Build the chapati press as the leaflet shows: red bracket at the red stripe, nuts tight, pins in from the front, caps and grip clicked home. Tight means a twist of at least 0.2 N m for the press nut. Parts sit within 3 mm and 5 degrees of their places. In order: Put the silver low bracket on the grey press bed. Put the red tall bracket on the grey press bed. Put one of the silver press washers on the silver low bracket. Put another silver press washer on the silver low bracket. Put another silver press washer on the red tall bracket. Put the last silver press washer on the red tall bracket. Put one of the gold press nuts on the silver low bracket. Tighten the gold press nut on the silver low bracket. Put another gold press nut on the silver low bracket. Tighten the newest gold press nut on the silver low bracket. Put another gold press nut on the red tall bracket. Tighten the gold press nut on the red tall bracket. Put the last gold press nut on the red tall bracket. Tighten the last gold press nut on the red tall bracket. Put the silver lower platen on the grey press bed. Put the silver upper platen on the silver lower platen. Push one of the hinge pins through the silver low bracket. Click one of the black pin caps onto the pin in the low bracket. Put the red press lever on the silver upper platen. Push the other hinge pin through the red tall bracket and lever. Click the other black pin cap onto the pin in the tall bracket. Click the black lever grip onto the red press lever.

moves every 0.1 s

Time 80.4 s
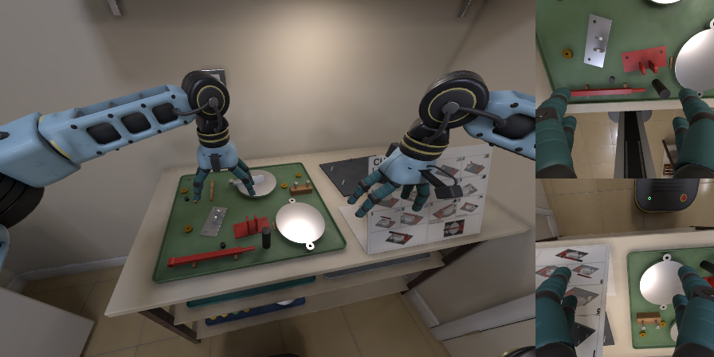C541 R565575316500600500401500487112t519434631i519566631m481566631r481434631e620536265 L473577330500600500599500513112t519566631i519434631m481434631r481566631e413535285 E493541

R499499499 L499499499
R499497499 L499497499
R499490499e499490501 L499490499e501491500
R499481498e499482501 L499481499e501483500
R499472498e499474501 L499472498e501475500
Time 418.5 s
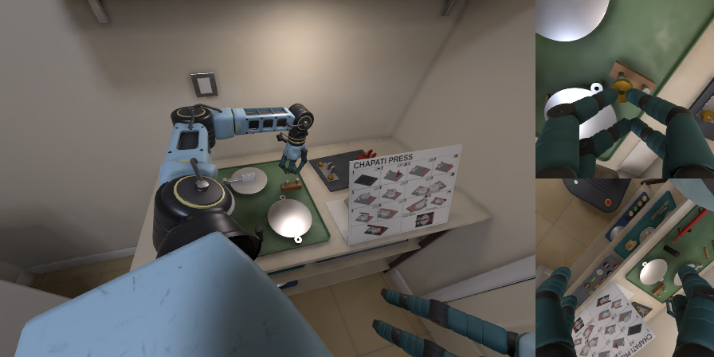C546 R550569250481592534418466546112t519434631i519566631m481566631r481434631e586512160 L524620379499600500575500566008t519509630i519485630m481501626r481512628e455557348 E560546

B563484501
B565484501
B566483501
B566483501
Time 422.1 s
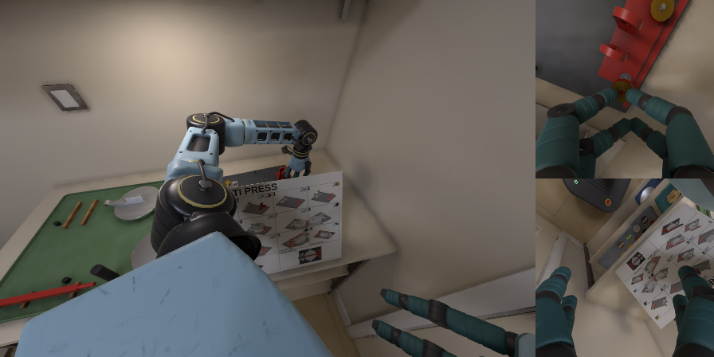C546 R549569250481592534418466546112t519434631i519566631m481566631r481434631e585512159 L530635378499600499575501566008t519509630i519485630m481501626r481512628e461562349 E560546

L501516497
hold
hold
hold
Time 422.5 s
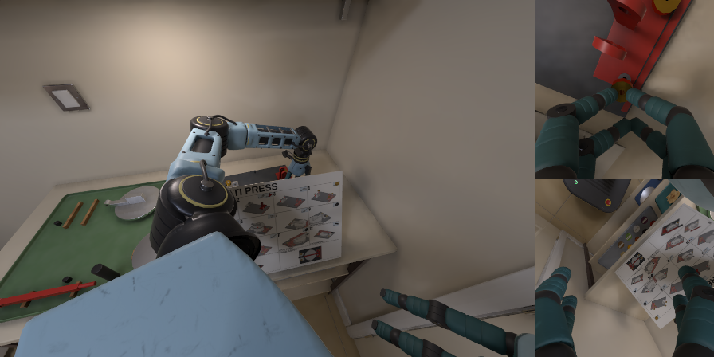C546 R549570250481592534418466546112t519434631i519566631m481566631r481434631e586512160 L531638378500600500575500566008t519509629i519485630m481501626r481512628e462564350 E560546

L499504500
hold
L499505500
L499507500
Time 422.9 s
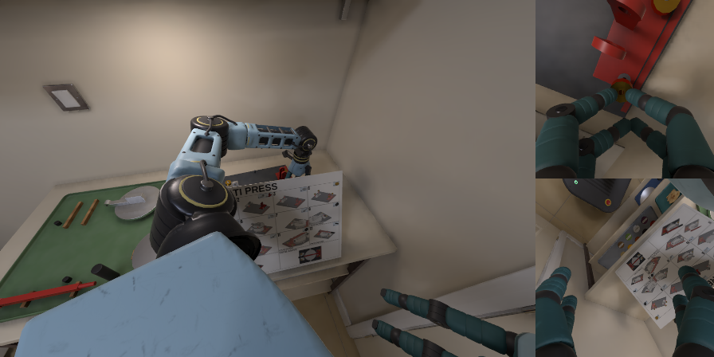C546 R550570250481592534418466546112t519434631i519566631m481566631r481434631e586512160 L531638378500600500575500566008t519508629i519484630m481501626r481512628e462564350 E560546

L499509501
L499500500500500500500
hold
hold
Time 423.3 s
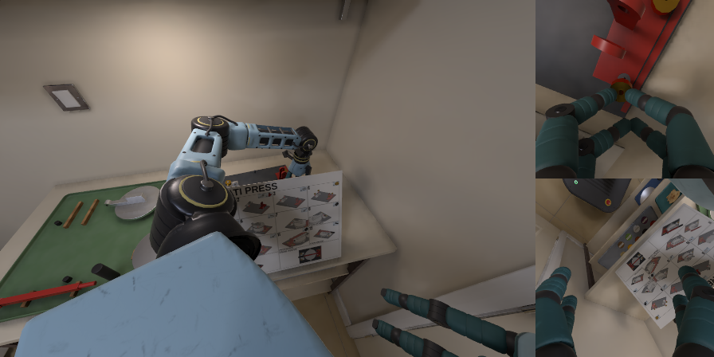C546 R550570250481592534418466546112t519434631i519566631m481566631r481434631e586512160 L531638378499600501575500566008t519508629i519484630m481501626r481512628e462564350 E560546

hold
hold
hold
L499503499
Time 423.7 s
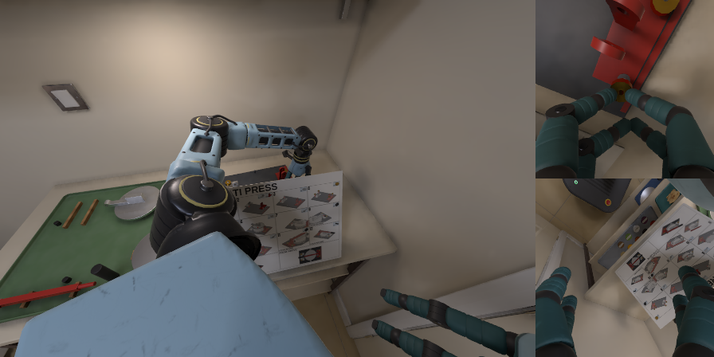C546 R549569250481592534418466546112t519434631i519566631m481566631r481434631e586512160 L531638378500600501575500566008t519508629i519484630m481501626r481512628e462564349 E560546

L499506499499500500500
hold
hold
hold
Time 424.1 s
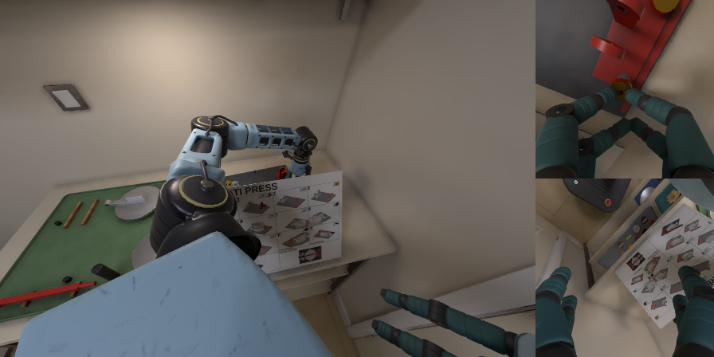C546 R550570250481592534418466546112t519434631i519566631m481566631r481434631e586512160 L531638378500600501575500566008t519508629i519484630m481501626r481512628e463564350 E560546

L498506500
hold
hold
L498507500499500499500
L498509501
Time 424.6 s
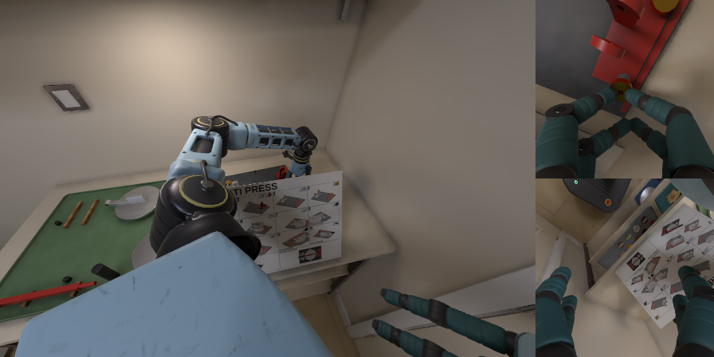C546 R550570250481592534418466546112t519434631i519566631m481566631r481434631e586512161 L531638378500600501575500566008t519508629i519484630m481501626r481512628e463564350 E560546

L498511502
L499500501500500500500
L498500500499500500500
hold
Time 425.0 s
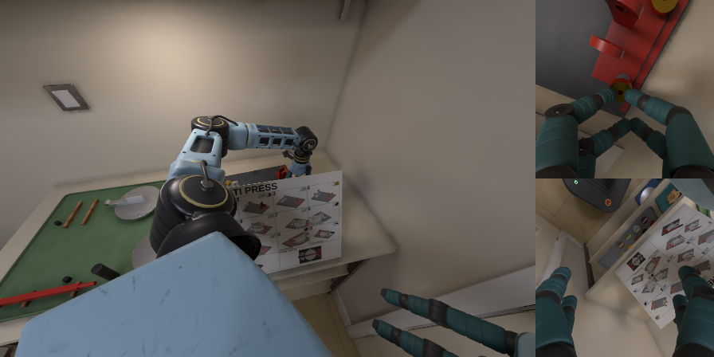C546 R550570250481592534418466546112t519434631i519566631m481566631r481434631e586512160 L531638378500600501575500566008t519507629i519483630m481501626r481512628e462564349 E560546

hold
hold
hold
hold
L498502499499500500500
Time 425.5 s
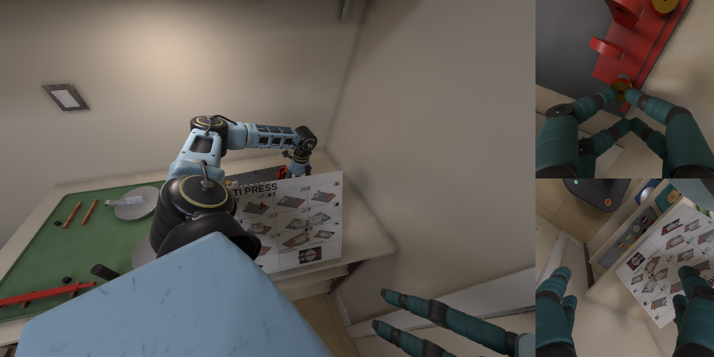C546 R549569250481592534418466546112t519434631i519566631m481566631r481434631e585512160 L531638378500600500575500566008t519508629i519484630m481501626r481512628e462564349 E560546

hold
L499500499
L498499498
hold
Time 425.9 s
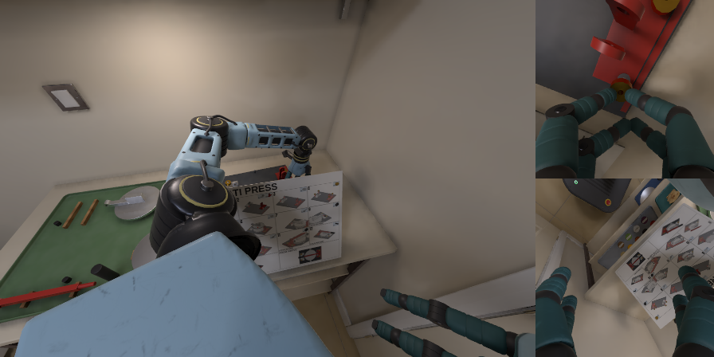C546 R549569250481592534418466546112t519434631i519566631m481566631r481434631e586512160 L530638377500600500575500566008t519508629i519484630m481501626r481512628e462564349 E560546

L498498500
L500498501
L500499501
L501500499
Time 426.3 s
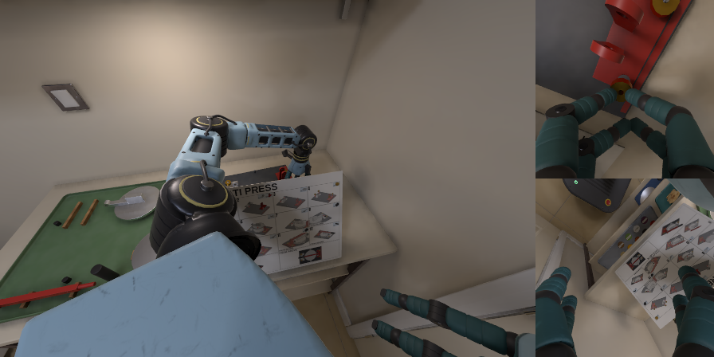C546 R549569250481592534418466546112t519434631i519566631m481566631r481434631e586512159 L530638378500600499575500566008t519508629i519484630m481501626r481512628e462563349 E560546

L500501498
L500502498
hold
L500501498
L500500498
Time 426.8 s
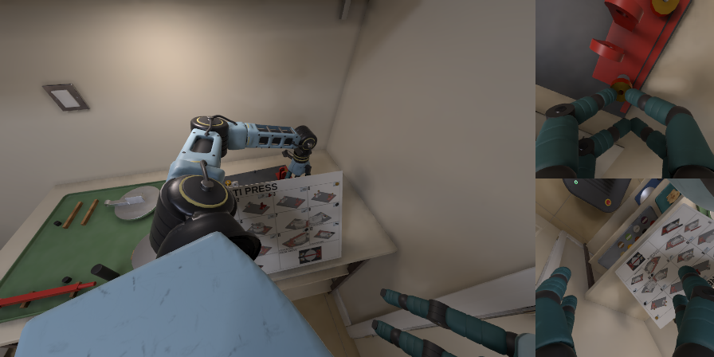C546 R549569250481592534418466546112t519434631i519566631m481566631r481434631e586512160 L531638378500600500575500566008t519508629i519484630m481501626r481512628e462564349 E560546

L502499499
L501499499
L501498498
L500498496
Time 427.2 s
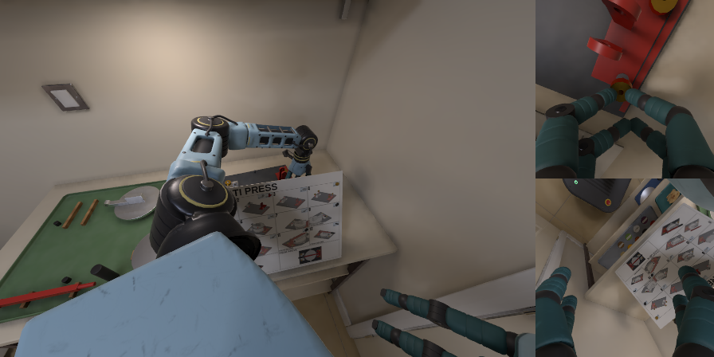C546 R549569250481592534418466546112t519434631i519566631m481566631r481434631e586512159 L531638378500600499575500566008t519508629i519484630m481501626r481512628e462564349 E560546

hold
L500500497
L500501499
L500502499
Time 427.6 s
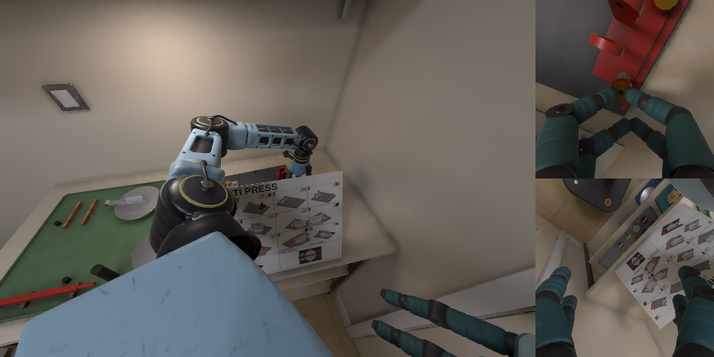C546 R549569250481592534418466546112t519434631i519566631m481566631r481434631e586512160 L531638377500600499575500566008t519508629i519484630m481501626r481512628e462564349 E560546

hold
L499502499
L499502500
L499500500
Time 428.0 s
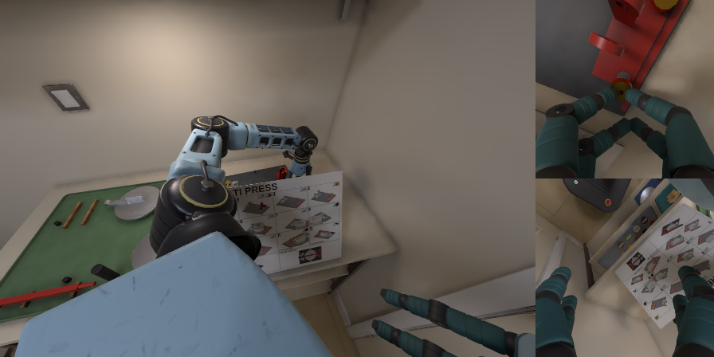C546 R549569250481592534418466546112t519434631i519566631m481566631r481434631e586512160 L531638377500600500575500566008t519508629i519484630m481501626r481512628e463564349 E560546

L498499499
L498500499
L498501499
hold
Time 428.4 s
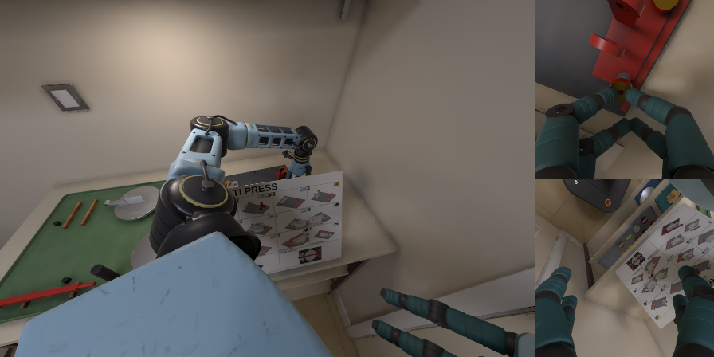C546 R549569250481592534418466546112t519434631i519566631m481566631r481434631e585512160 L531638377500600500575500566008t519508629i519484630m481501626r481512628e462564349 E560546

L499502499
L499502499
L497501499
L496500500
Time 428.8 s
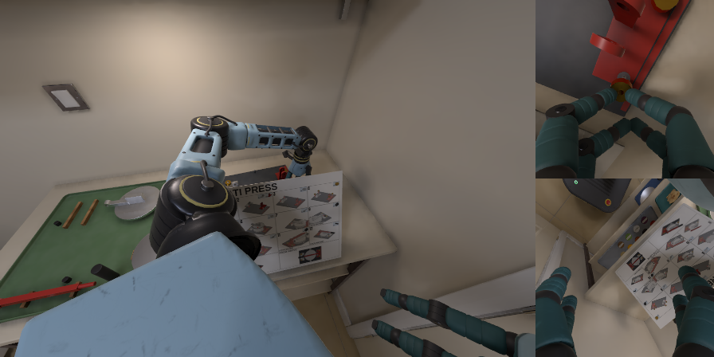C546 R549569250481592534418466546112t519434631i519566631m481566631r481434631e586512160 L531638377500600500575500566008t519508629i519484630m481501626r481512628e462564349 E560546

hold
L497499501
L497499502
L498499501
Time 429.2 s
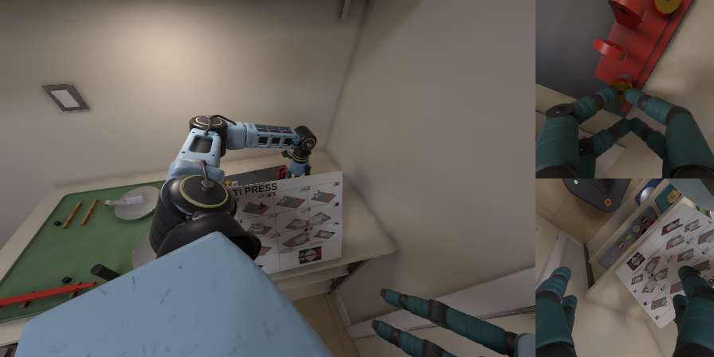C546 R549569250481592534418466546112t519434631i519566631m481566631r481434631e586512160 L530638377500600499575500566008t519508629i519484630m481501626r481512628e462563349 E560546

L500498501
hold
L501499500
L501500499
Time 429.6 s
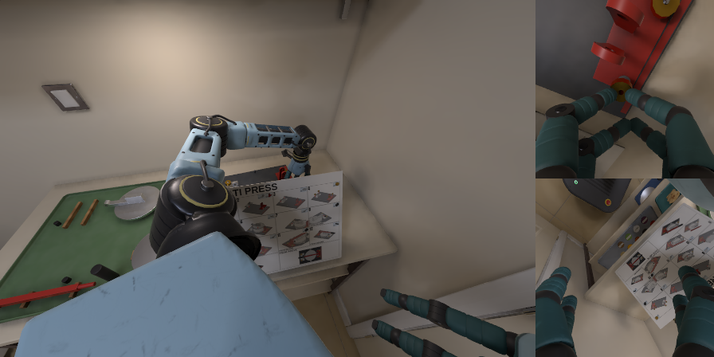C546 R549569250481592534418466546112t519434631i519566631m481566631r481434631e586512159 L530638378500600499575500566008t519508629i519484630m481501626r481512628e462563349 E560546

L501501499
L500502498
hold
hold
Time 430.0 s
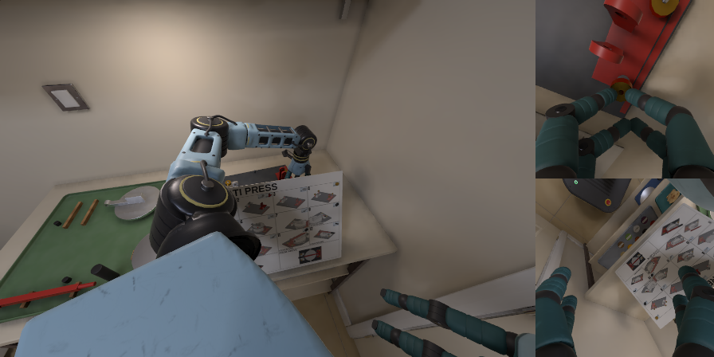C546 R549569250481592534418466546112t519434631i519566631m481566631r481434631e586512160 L530638378500600500575500566008t519508629i519484630m481501626r481512628e462564349 E560546

L499501498
L500500498
L500499498
L500499499
L501498498
L502498498
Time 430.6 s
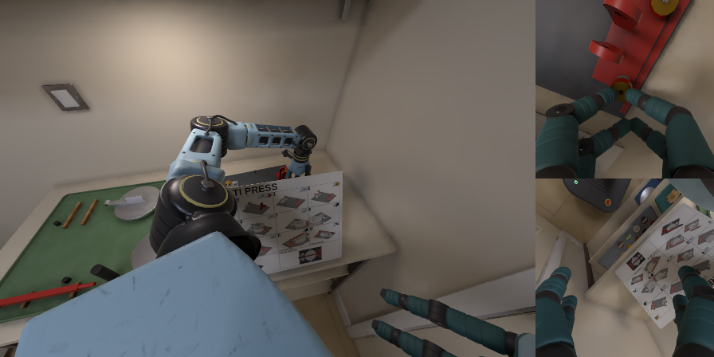C546 R549569250481592534418466546112t519434631i519566631m481566631r481434631e586512159 L530638378500600499575500566008t519508629i519484630m481501626r481512628e462564349 E560546

L502499498
L501500499
L500501499
L500501499
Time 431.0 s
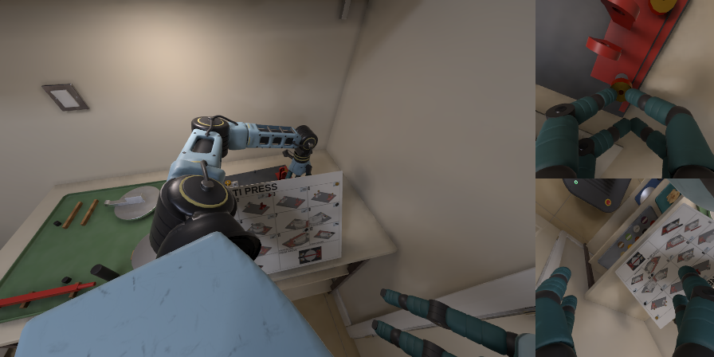C546 R549569250481592534418466546112t519434631i519566631m481566631r481434631e586512160 L531638378500600499575500566008t519508629i519484630m481501626r481512628e463564349 E560546

L499502499
hold
L499501500
L500499499
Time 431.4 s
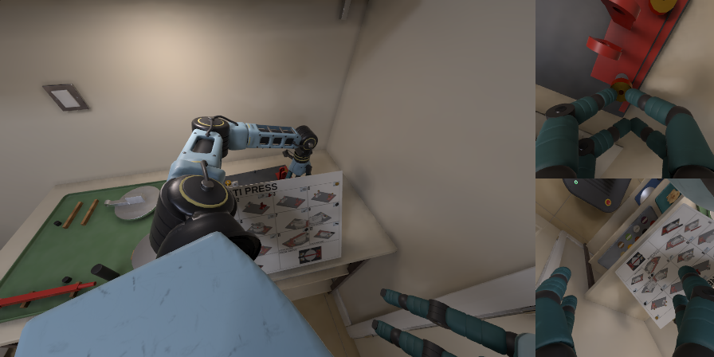C546 R549570250481592534418466546112t519434631i519566631m481566631r481434631e586512160 L531638378500600500575500566008t519508629i519484630m481501626r481512628e463564349 E560546

hold
hold
L500498498
L500498497
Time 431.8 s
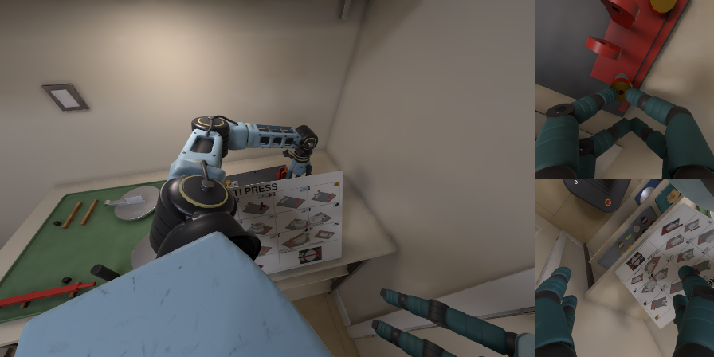C546 R549569250481592534418466546112t519434631i519566631m481566631r481434631e586512159 L531638378500600499575500566008t519508629i519484630m481501626r481512628e463564349 E560546

L500499497
L500501498
hold
L500502499
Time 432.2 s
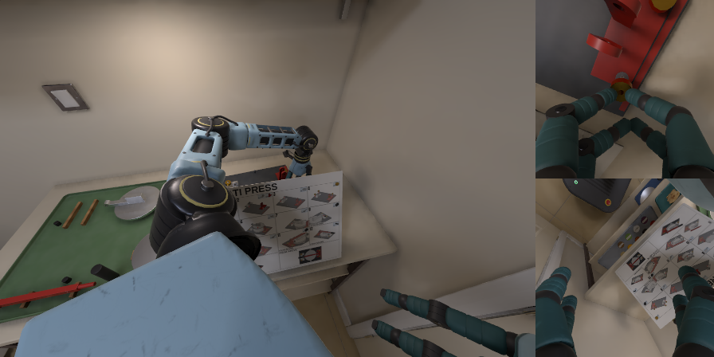C546 R549569250481592534418466546112t519434631i519566631m481566631r481434631e586512160 L531638377500600499575500566008t519508629i519484630m481501626r481512628e463564349 E560546

hold
L499501499
L499500499
L499499498
hold
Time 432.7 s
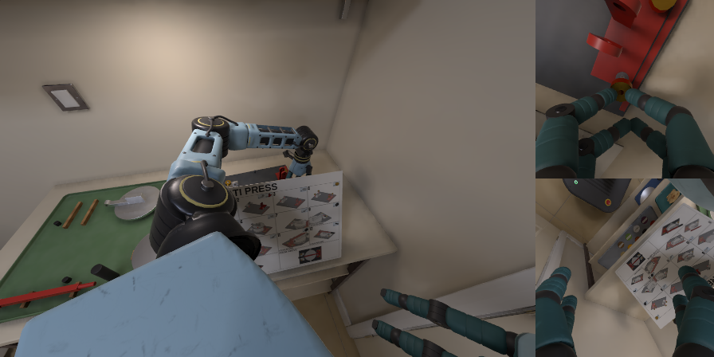C546 R549570250481592534418466546112t519434631i519566631m481566631r481434631e586512160 L531638377500600500575500566008t519508629i519484630m481501626r481512628e463564349 E560546

L498499497
L497498497
L498499498
hold
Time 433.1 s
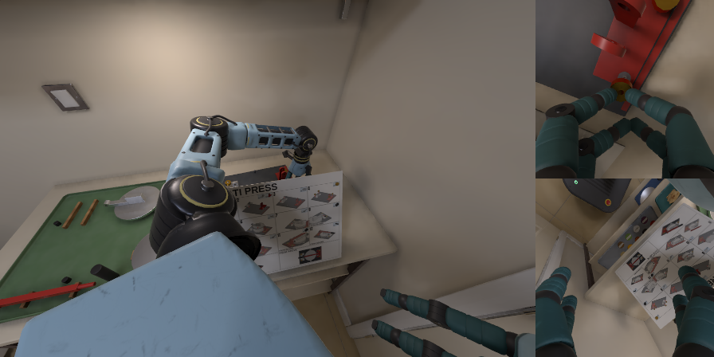C546 R549569250481592534418466546112t519434631i519566631m481566631r481434631e586512160 L531638377500600499575500566008t519508629i519484630m481501626r481512628e462564349 E560546

L500501499
hold
L500502499
hold
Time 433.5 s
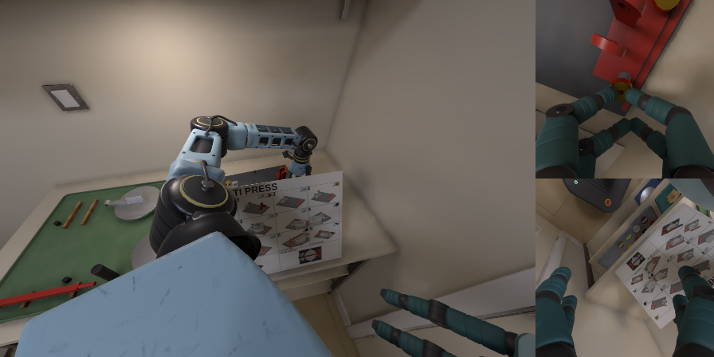C546 R549569250481592534418466546112t519434631i519566631m481566631r481434631e586512160 L531638377500600500575500566008t519508629i519484630m481501626r481512628e462564349 E560546

L500501498
L499500498
L498499499
hold
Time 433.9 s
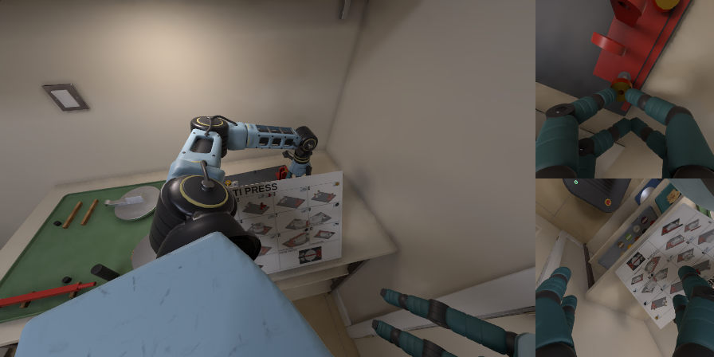C546 R549570250481592534418466546112t519434631i519566631m481566631r481434631e586512160 L531638377500600500575500566008t519508629i519484630m481501626r481512628e462564349 E560546

L497498500
hold
L498499498
L499501498
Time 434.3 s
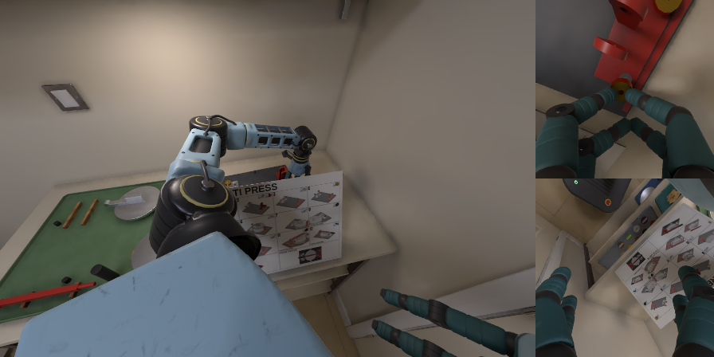C546 R549569250481592534418466546112t519434631i519566631m481566631r481434631e586512159 L530638377500600499575500566008t519508629i519484630m481501626r481512628e461563349 E560546

hold
L499502498
L500502499
L500501499
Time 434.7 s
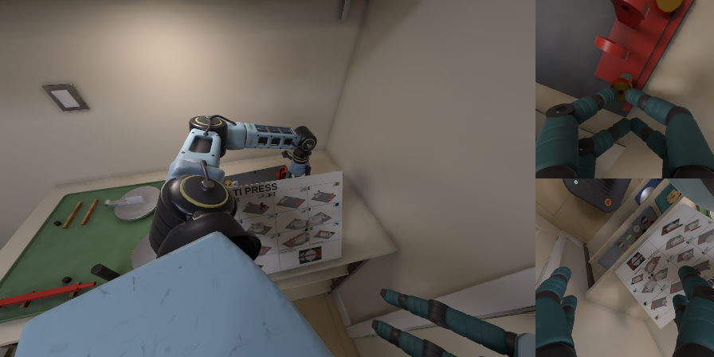C546 R549569250481592534418466546112t519434631i519566631m481566631r481434631e586512160 L530638377500600500575500566008t519508629i519484630m481501626r481512628e461564349 E560546

L499500500
L498499501
hold
L499498501
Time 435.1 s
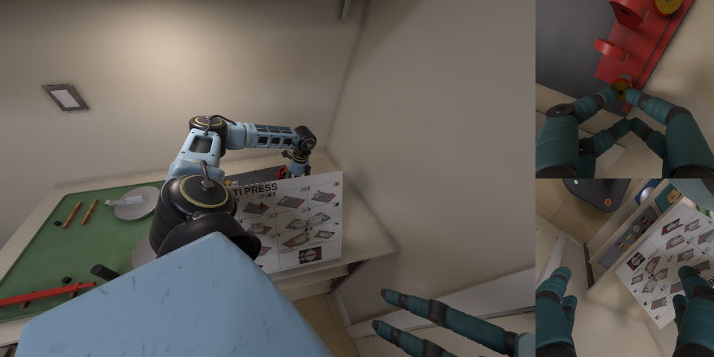C546 R549569250481592534418466546112t519434631i519566631m481566631r481434631e586512160 L530638377500600499575500566008t519508629i519484630m481501626r481512628e461564349 E560546

L499499501
L499500500
hold
L499501498
L500501499
hold
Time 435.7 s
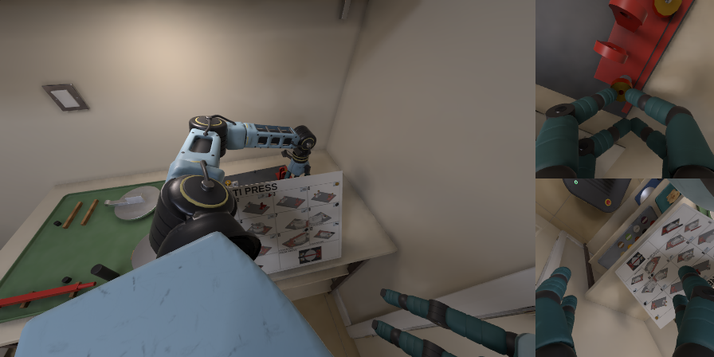C546 R549569250481592534418466546112t519434631i519566631m481566631r481434631e586512160 L530638378500600500575500566008t519508629i519484630m481501626r481512628e461564349 E560546

L499500498
L499499500
L500499501
hold
L501498500
